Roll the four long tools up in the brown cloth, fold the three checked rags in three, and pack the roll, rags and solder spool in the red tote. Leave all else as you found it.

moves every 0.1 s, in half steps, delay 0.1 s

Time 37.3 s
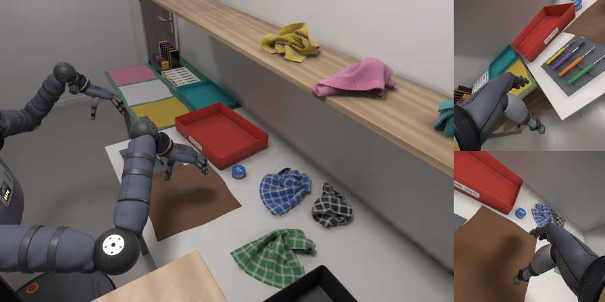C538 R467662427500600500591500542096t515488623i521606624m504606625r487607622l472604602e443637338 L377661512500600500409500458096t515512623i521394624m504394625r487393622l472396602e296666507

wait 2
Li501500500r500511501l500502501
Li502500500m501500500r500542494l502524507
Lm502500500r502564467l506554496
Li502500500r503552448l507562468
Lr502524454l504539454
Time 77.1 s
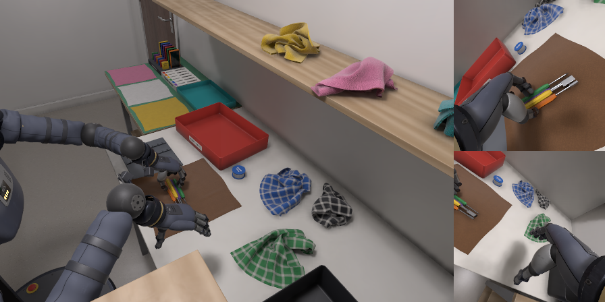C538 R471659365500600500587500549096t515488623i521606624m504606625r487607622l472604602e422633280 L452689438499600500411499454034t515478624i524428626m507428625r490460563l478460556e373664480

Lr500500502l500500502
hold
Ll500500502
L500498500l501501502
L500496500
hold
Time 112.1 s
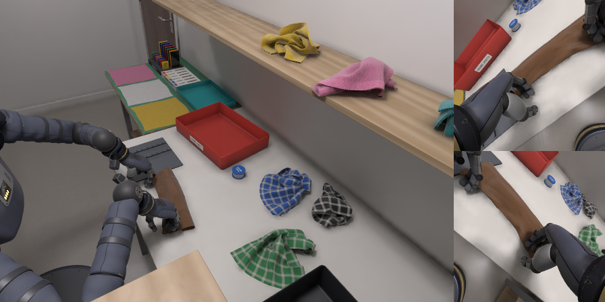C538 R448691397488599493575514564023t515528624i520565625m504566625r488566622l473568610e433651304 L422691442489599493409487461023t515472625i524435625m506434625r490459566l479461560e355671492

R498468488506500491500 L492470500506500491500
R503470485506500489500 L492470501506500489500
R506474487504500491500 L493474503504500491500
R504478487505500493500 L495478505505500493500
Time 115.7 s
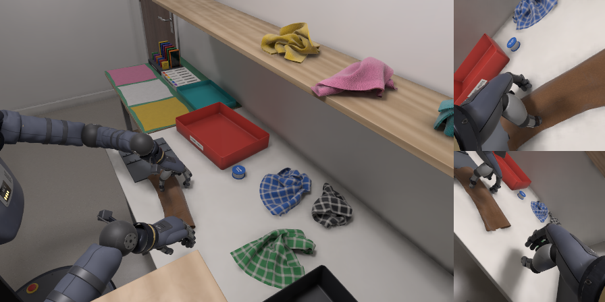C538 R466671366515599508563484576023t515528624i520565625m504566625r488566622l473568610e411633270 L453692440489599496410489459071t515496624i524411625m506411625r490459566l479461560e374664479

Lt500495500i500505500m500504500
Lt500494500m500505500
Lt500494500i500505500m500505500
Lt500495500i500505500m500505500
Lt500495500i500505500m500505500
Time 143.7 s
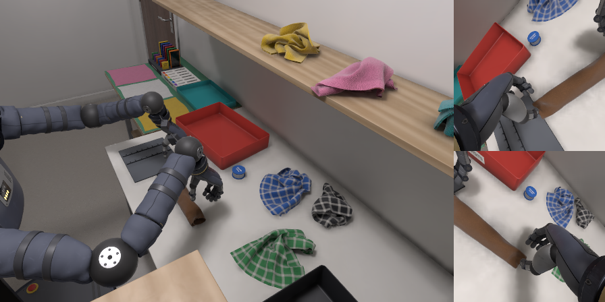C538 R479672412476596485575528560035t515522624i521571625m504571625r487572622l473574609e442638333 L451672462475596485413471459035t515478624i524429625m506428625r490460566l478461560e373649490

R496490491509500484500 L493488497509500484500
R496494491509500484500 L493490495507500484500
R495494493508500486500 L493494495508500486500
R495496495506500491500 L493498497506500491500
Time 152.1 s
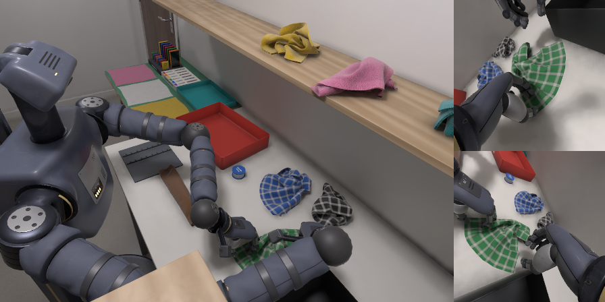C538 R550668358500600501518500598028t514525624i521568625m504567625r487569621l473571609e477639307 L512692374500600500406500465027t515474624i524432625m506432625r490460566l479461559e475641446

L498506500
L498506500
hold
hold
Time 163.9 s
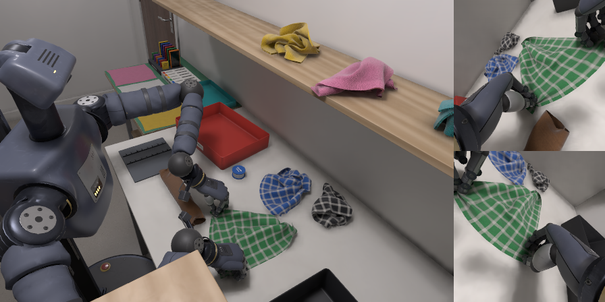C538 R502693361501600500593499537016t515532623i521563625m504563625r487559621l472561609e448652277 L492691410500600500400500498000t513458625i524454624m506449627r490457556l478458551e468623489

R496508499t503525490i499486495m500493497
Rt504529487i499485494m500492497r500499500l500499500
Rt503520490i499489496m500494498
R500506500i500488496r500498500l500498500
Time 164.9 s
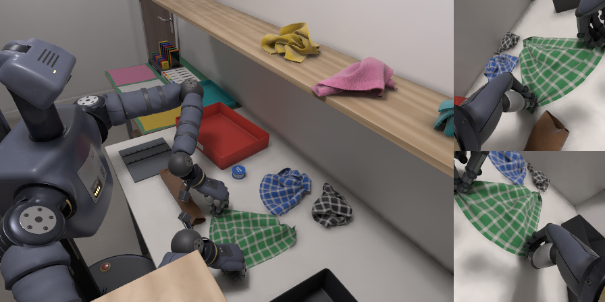C538 R501693361501600500593499537000t517546620i521556624m504553623r487554622l472556609e448653277 L492691410500600500400500498000t513458625i524454624m506449627r490457556l478458551e468623489

Rt502522489i498484494r500499500
R498508498m500495498l500499500
R500508498t503523488i499483493r500498500l500498500
Rm500494498
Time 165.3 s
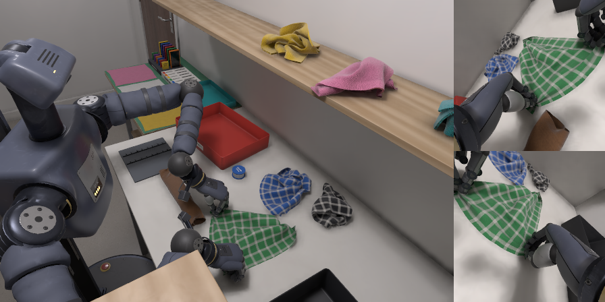C538 R501693361501600500593499537000t517546621i522556624m505553623r487553622l472555609e448652277 L492691410500600500400500498000t513458625i524454624m506449627r490457556l478458551e468623489

hold
Ri500482493
hold
Rt503524487
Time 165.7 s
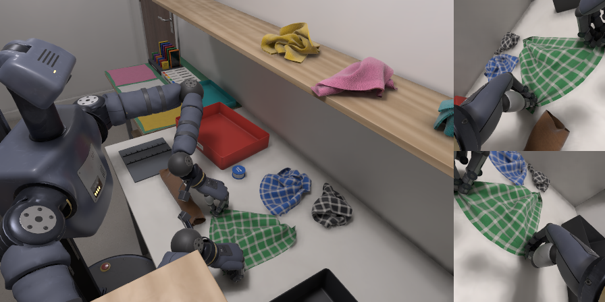C538 R501693361501600500593499537000t516546621i520556625m504552623r487551621l472553609e448653277 L492691410500600500400500498000t513458625i524454624m506449627r490457556l478458551e468623489

Rm500494497r500499500l500499500
R496506501 L500498502
R498496500498502502500 L503490504500500498500
R502484500500504500500i496482492 L505478505501498496500
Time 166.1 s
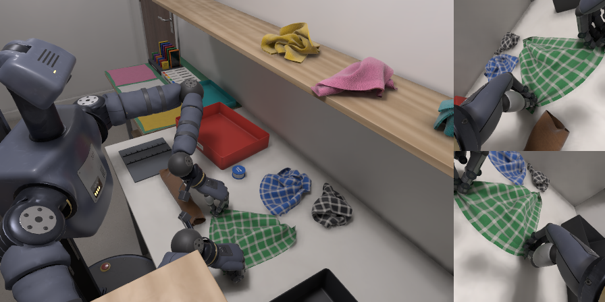C538 R501693361501600500593499537000t518546621i523556625m504551623r487550622l472552609e448652277 L492691410500600500400500498000t513458625i524454624m506449627r490457556l478458551e468623489

R506464501502504498500t502524487i496481492r500499500l501499500 L509464506503498493500
R508448500501506496500m501495498 L512452508502498491500e495468505
R513440504500504492500 L516444509502498489500e493462505
R519436505502500487500i501479491m501494498 L520440508502498487500e493464503
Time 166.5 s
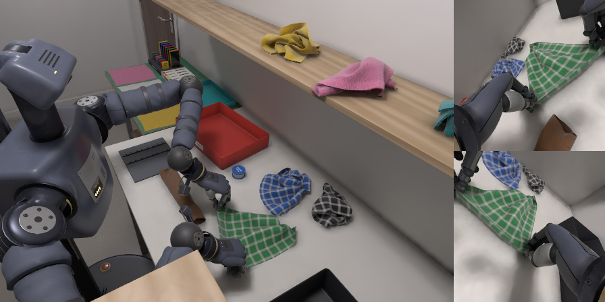C538 R502686361502600501594497534000t515548621i519557626m503551623r487549622l472551609e450651277 L494683412504600501400504497000t513458625i524454624m506449627r490457556l478458551e467618490

R523436506502498487500t504524487r500499500 L522438508502498487500e491464508
R525438505502498487500 L522438508504498487500
R527438505503498485500l500499500 L524438508503500485500
R529438505503500485500m502494497 L524440508501500486500
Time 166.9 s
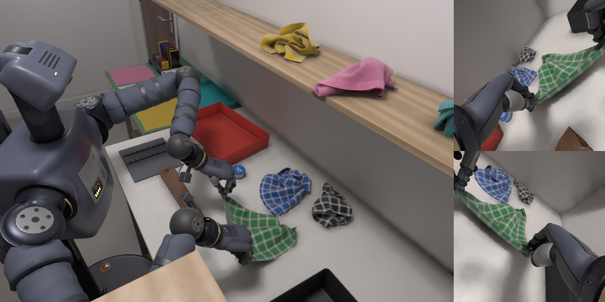C538 R508672362512599502593488534000t515547621i517557626m503551623r487549622l473551609e453647279 L499670414514599503401514496000t513458625i524454624m506449627r490457556l478458551e465610491

R528440507501500486500 L520440508504498487500
R526438507502498487500 L520438508504498487500e489464504
R523438504504498487500 L520438507502500487500e486464503
R521436502504500487500 L517438505502500487500
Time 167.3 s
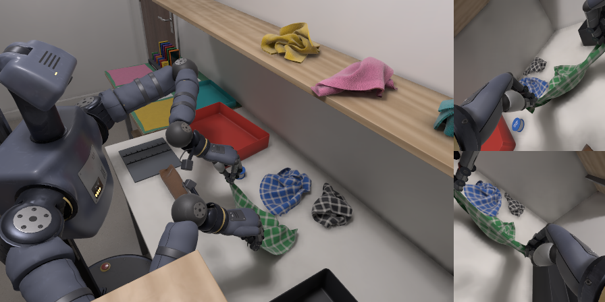C538 R514658364522597504591478535000t515547621i517557626m504551624r487548622l473550609e457644281 L505656415524597505403524495000t513458625i524454624m506449627r490457556l478458551e463604492

R521436502502500487500t504525486 L515438505504500487500
R521436504502500487500e516474509 L515436505504500489500
R519434505502500487500 L515436505502498489500
R502498500500500500500 L498516500498500502500
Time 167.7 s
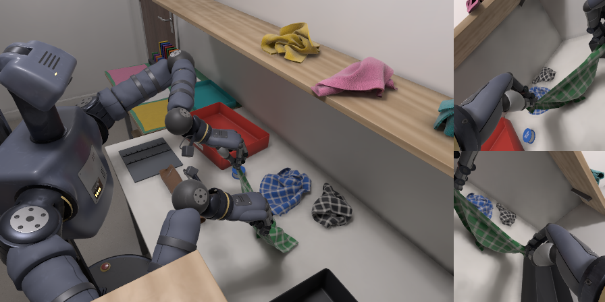C538 R518646365530595506589470535000t516547621i518557626m504551624r487548622l473550609e460640282 L509642416533594507406533496000t513458625i524454624m506449627r490457556l478458551e460597492

hold
L496522501
R502498500
hold
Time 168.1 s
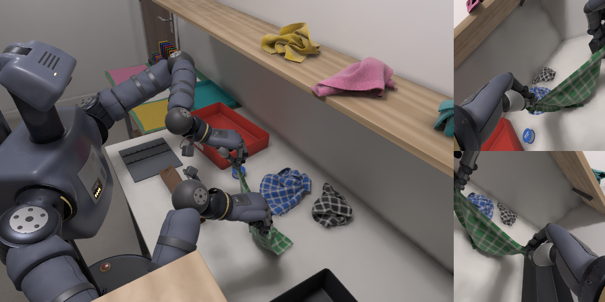C538 R518647365529596506589471535000t516547621i518557626m504551624r487548622l473550609e460640283 L508643416532595507405532496000t513458625i524454624m506449627r490457556l478458551e461599493

R500500502500500500500
Re504518509 L500502502
R502500502e505530513
Re505528513
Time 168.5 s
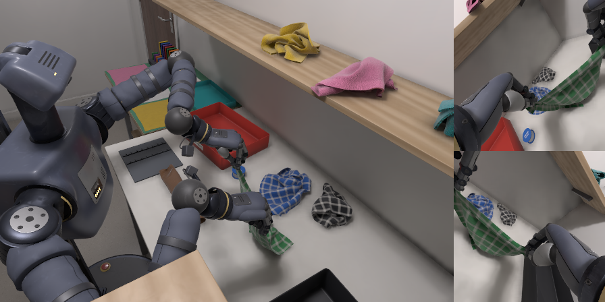C538 R518646365529595506589470535000t516547621i518557626m504551624r487548622l473550609e461642283 L508643416532595507405532496000t513458625i524454624m506449627r490457556l478458551e461599493

hold
hold
R500500498
L500500500
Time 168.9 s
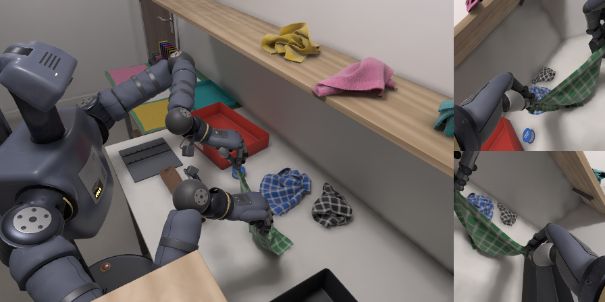C538 R518647365529596506589471535000t516547621i518557626m504551624r487548622l473550609e461645285 L508644416532595507405532496000t513458625i524454624m506449627r490457556l478458551e461599493

R500500500 L500500500
R500498502e504518509
Re509542529
Re509558537
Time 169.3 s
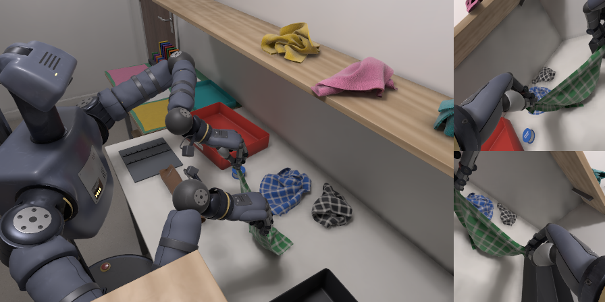C538 R518647365529595506589471535000t516547621i518557626m504551624r487548621l473550609e461647286 L508644416532595507405532496000t513458625i524454624m506449627r490457556l478458551e461599492

Re508562543
Re508562551
Re506560556
Re505556560
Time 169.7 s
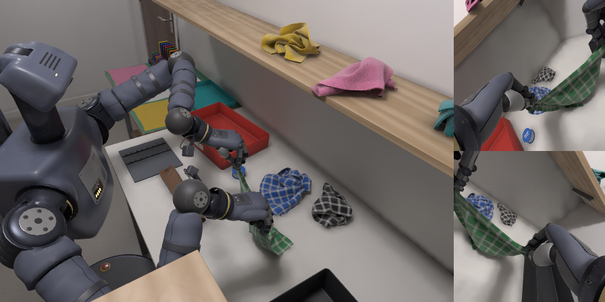C538 R518646365529596506589471535000t516547621i518557626m504551624r487548621l473550609e463660295 L508644416532595507405532496000t513458625i524454624m506449627r490457556l478458551e461599493

Re503548558
hold
hold
hold
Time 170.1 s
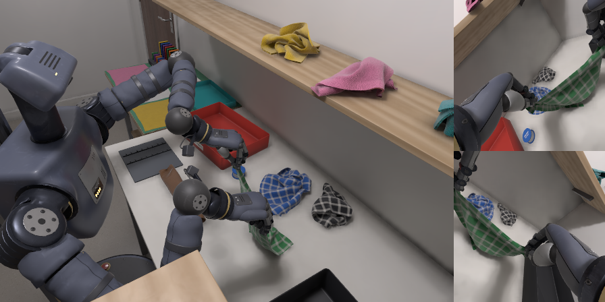C538 R518647365529596506589471535000t516547621i518557626m504551624r487548621l473550609e464669306 L508644416532595507405532496000t513458625i524454624m506449627r490457556l478458551e461599492

hold
hold
R500494500499500496500 L500494502501500496500
R502486500501500494500 L502488502503500493500
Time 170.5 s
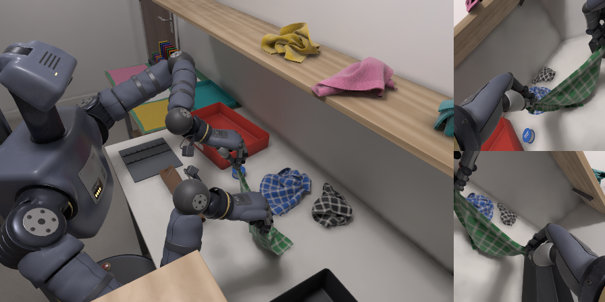C538 R518646365529595506589471535000t516547621i518557626m504551624r487548621l473550609e464669306 L508644416532595507405532496000t513458625i524454624m506449627r490457556l478458551e461599492

R504478499502500489500 L502480502502500491500
R506472499504498487500 L504476501502500487500
R508466500503498485500 L505474503503500485500
R508464500505500483500 L505472503503500485500
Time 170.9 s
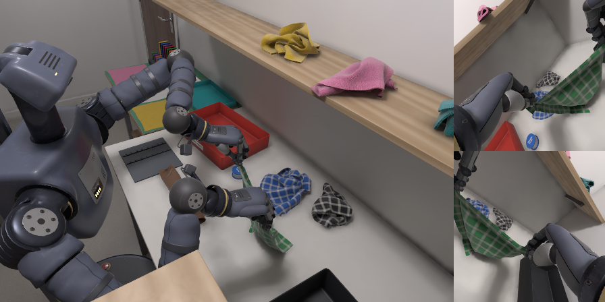C538 R520641365537593508586463535000t516547621i518557626m504551624r487548622l473550609e464668306 L509639417539591509408540496000t513458625i524454624m506449626r490457556l478458551e460597492

R508466500505500483500 L505470503503498485500
R508468500503500483500 L505472503503498485500
R508472499501500486500 L504478501504500487500
R506478499502500489500 L502482502502500491500
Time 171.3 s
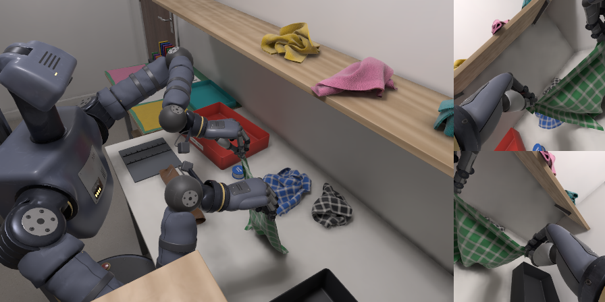C538 R522633366548587510581451534000t516547622i518557626m504551624r487548622l473550609e465667306 L511633417549586511413550497000t513458625i524454624m506449626r490457556l478458551e459595492

R504482499502500491500 L503486504501500494500
R502488500501500494500 L503490504501500494500
R502494500 L500494502
Le496492499
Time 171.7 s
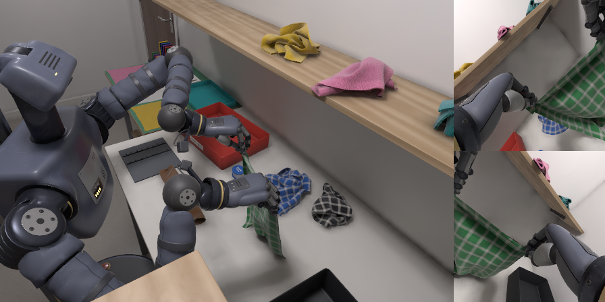C538 R523630366553584511578446533000t516547622i518557626m504551624r487548621l473550609e465667306 L512630417554584512416554497000t513458625i524454624m506449626r490457556l478458551e459594492

hold
hold
hold
R504492499502498498500 L504492501
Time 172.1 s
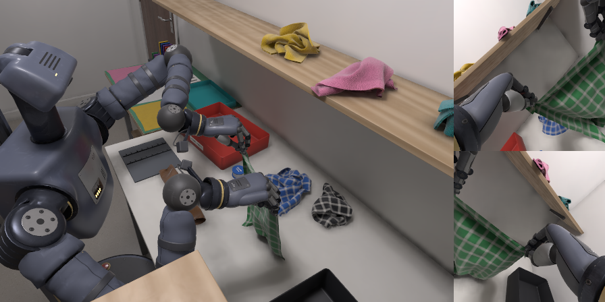C538 R523630366553584511578446533000t516547622i518557626m504551624r487548621l473550609e466666306 L512630417554584512416554497000t513458625i524454624m506449626r490457556l478458551e459593491

R508480499 L507480503502498498500
R514468499501498496500 L509466502501498496500
R518458501501498494500 L513458502501498494500
R518452501501498494500 L515454503501498494500
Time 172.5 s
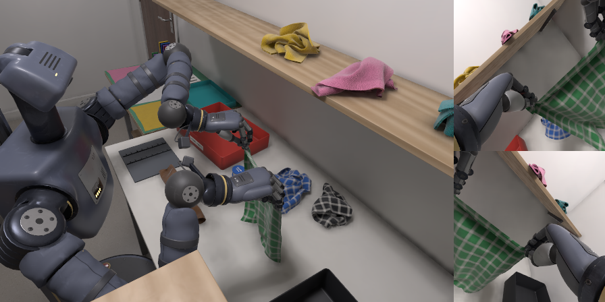C538 R526624366555582513575444534000t516547622i518557626m504551624r487548621l473550609e467664306 L513624417556582513417556497000t513458625i524454624m506449626r490457556l478458551e458592491

R518452501501498494500 L515452503503498493500e491478496
R518458499501498496500 L513456502501498494500e491478496
R514466499501498496500 L509464502501498496500
R512474500 L507474503502498498500
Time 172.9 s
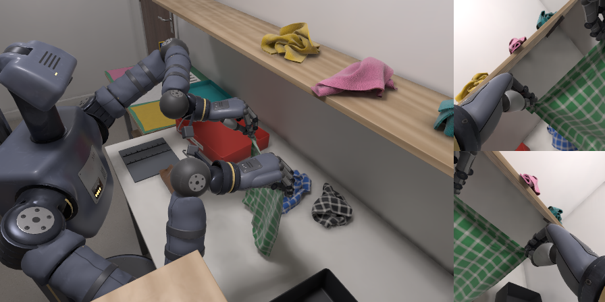C538 R529615366558580515573441535000t516547622i518557626m504551624r487548622l473550609e471658308 L516615418559579515420560496000t513458626i524454624m506449626r490457556l478458551e456588490

R510482500502500498500 L507482503502498498500
R504492499 L504490501
R502496498500500498500
hold
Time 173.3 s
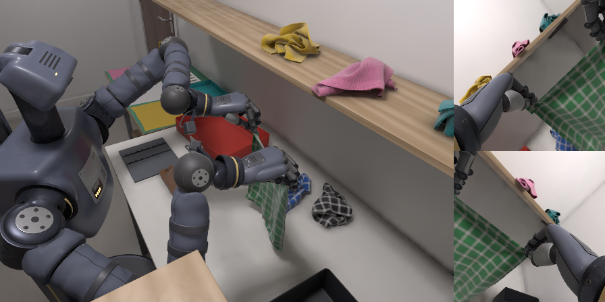C538 R531611367559579516572439535000t516547622i518557626m504551624r487548621l473550609e473656309 L518611418560579516421561496000t513458626i524454624m506449626r490457556l478458551e456586489

hold
R500502498
hold
hold
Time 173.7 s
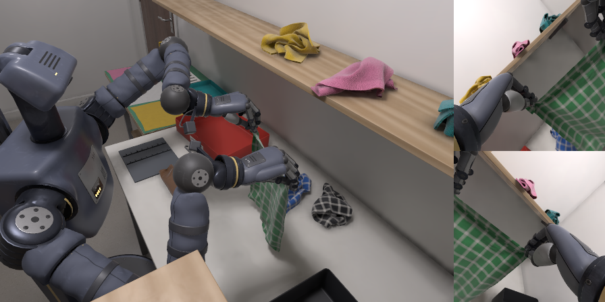C538 R531611367560579516571439535000t516547622i518557626m504551624r487548621l473550609e473656309 L518611418560578516421561496000t513458626i524454624m506449626r490457556l478458551e456586489

hold
hold
hold
hold
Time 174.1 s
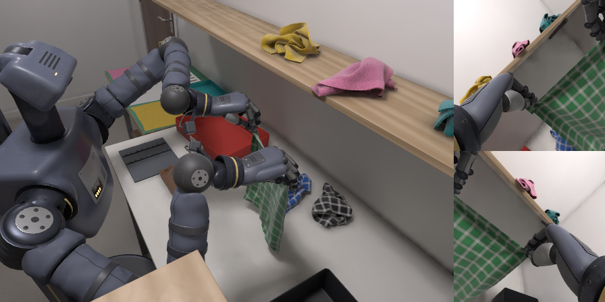C538 R531611367560579516571439535000t516547622i518557626m504551624r487548621l473550609e473656309 L518611418560578516421561496000t513458626i524454624m506449626r490457556l478458551e456586489

hold
hold
hold
hold
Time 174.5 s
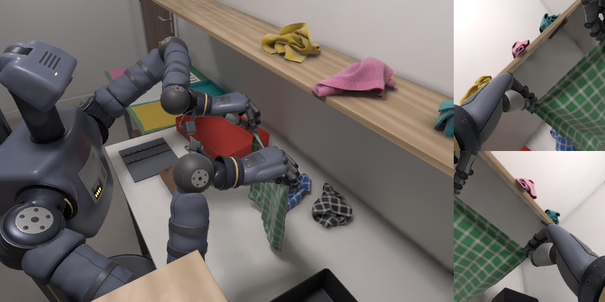C538 R531611367560579516571439535000t516547622i518557626m504551624r487548621l473550609e473656309 L518611418560578516421561496000t513458626i524454624m506449626r490457556l478458551e456586489

hold
hold
hold
hold
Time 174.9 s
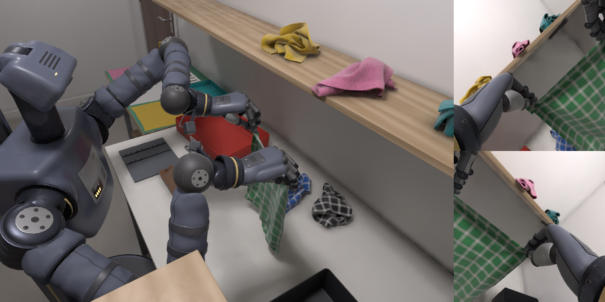C538 R531611367560579516571439535000t516547622i518557626m504551624r487548621l473550609e473656309 L518611418560578516421561496000t513458626i524454624m506449626r490457556l478458551e456586489

hold
hold
hold
hold
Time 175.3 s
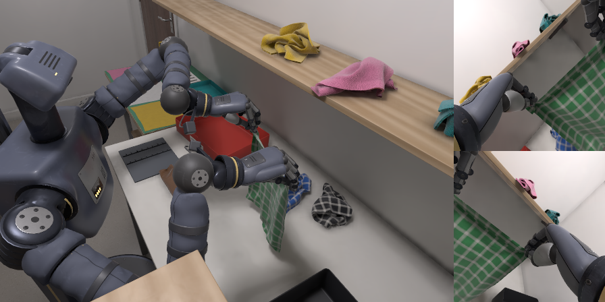C538 R531611367560579516571439535000t516547622i518557626m504551624r487548621l473550609e473656309 L518611418560578516421561496000t513458626i524454624m506449626r490457556l478458551e456586489

hold
hold
R503506495 L502506498
R506510491498498502500 L503512493498498502500
R512518486499498504500 L506518487499496504500
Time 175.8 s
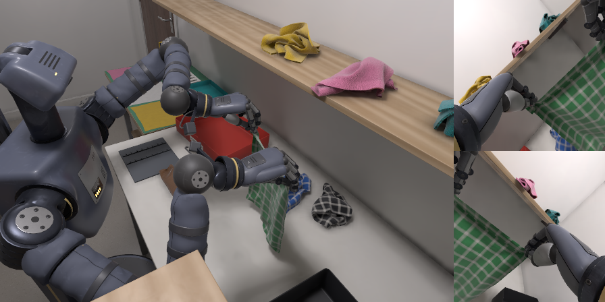C538 R531612366560579515571439535000t516547622i518557626m504551624r487548621l473550609e473656309 L518612417560579516421561496000t513458626i524454624m506449626r490457556l478458551e456586489

R515524481499496504500 L507522482499496504500
R516528477499496504500 L504528479499496504500
R517530470499496506500e485520486 L504530477499494504500
R518538466500494508500 L506534466499494506500e516504468
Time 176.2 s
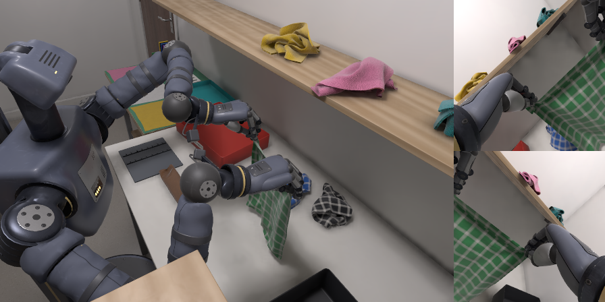C538 R533616365557581516571442539000t516547622i518557626m504551624r487548622l473550609e470658306 L518617415557581517419559492000t513458626i524454624m506449626r490457556l478458551e460588485

R519542460500496508500 L506536464500494508500
R511542451501498508500 L500534459501496508500
R499540443502500510500 L493532450501500508500
R514500477504502499500 L514494477504500499500 B500500500
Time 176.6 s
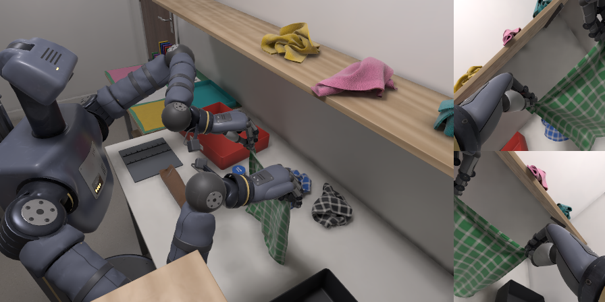C538 R533623364553583517572446543000t516547622i518557626m504551624r487548621l473550609e467663304 L516624413552584517417554488000t513458625i524454624m506449626r490457556l478458551e463589478

hold
R510494478504500497500
hold
R513498471502504500500 L508504480
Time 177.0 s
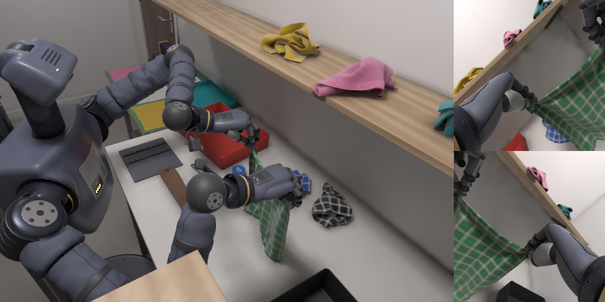C538 R533622365553583518571445543000t516547622i518557626m504551624r487548621l473550609e467663304 L517622413553583518418556488000t513458626i524454624m506449626r490457556l478458551e463589478

R505510483502500502500 B500500501
R500512490
R503514495 L508502488
R502510500 L504502491
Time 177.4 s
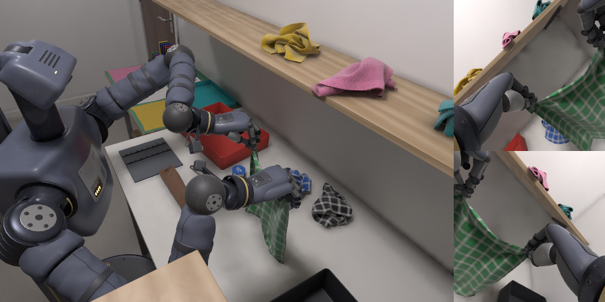C538 R533623365553583518571445543000t516547622i518557626m504551624r487548621l473550609e468663305 L518622411553583518418556488000t513458626i524454624m506449626r490457556l478458551e463589479

L503502495
R500500502
hold
L498498502
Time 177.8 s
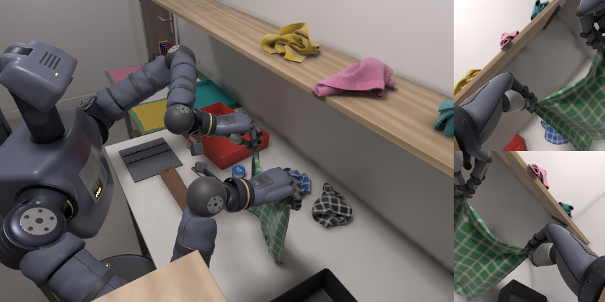C538 R533624365553583518572445543000t516547622i518557626m504551624r487548621l473550609e468663306 L519622410553583518418555489000t513458625i524454624m506449626r490457556l478458551e463589479

R500500500 B500500500
L500500500
hold
hold
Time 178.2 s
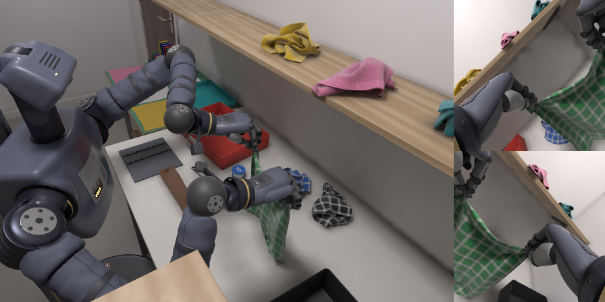C538 R533624365553583518572445543000t516547622i518557626m504551624r487548621l473550609e468663306 L519622411553583518418555489000t513458625i524454624m506449626r490457556l478458551e462589479

hold
hold
hold
R495496507500502500500 L497500507
R492494514 L493498518500502500500
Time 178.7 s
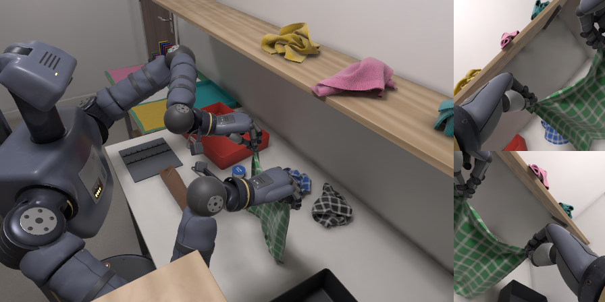C538 R533624365553583518572445543000t516547622i518557626m504551624r487548621l473550609e468663306 L518622411553583518418555489000t513458625i524454624m506449626r490457556l478458551e463589479

R488490523500504500500 L489496529
R483486530500506500500 L486494535498504500500
R480482534502506500500 L483492542498504500500
R478480537502506500500 L482490544500504500500
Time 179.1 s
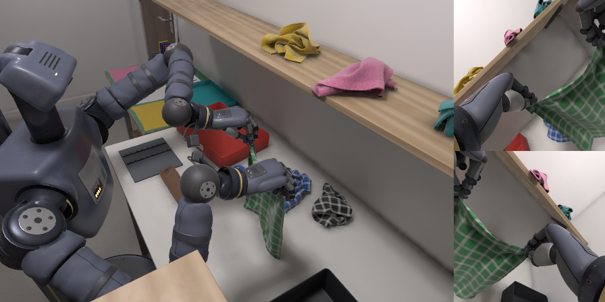C538 R530621370553583517573445540000t516547622i518557626m504551624r487548621l473550609e470661309 L516621417553583516417555490000t513458625i524454624m506449626r490457556l478458551e460590486

R476480537500506498500 L480490544500504498500e468498549
R476480535500504498500 L479488543500504498500
R474478533502504498500 L477484541502506498500
R473478531501504496500 L477482541502506498500
